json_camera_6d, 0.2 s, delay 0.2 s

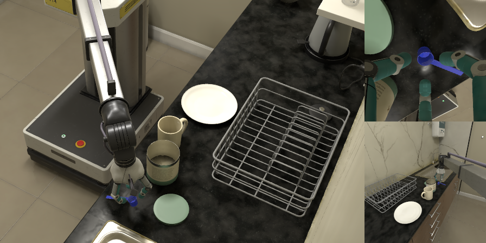R -150 209 1552, 4 70 72, -97 -15 19, 44, tips 0 -30 147, 26 15 146, -26 15 147. Camera 1344, 6 -68 -73
{"arm": {"position": [-0.150, 0.209, 1.552], "rotation": [-0.238, 0.702, -0.671, -0.971, -0.146, 0.192], "gripper": 0.044, "thumb": [0.000, -0.030, 0.147], "index": [0.026, 0.015, 0.146], "middle": [-0.026, 0.015, 0.147]}}

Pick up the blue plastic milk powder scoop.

{"arm": {"position": [-0.171, 0.182, 1.530], "rotation": [-0.239, 0.704, -0.669, -0.864, 0.161, 0.478], "gripper": 0.016, "thumb": [0.000, -0.019, 0.145], "index": [0.015, 0.009, 0.145], "middle": [-0.014, 0.008, 0.144]}}
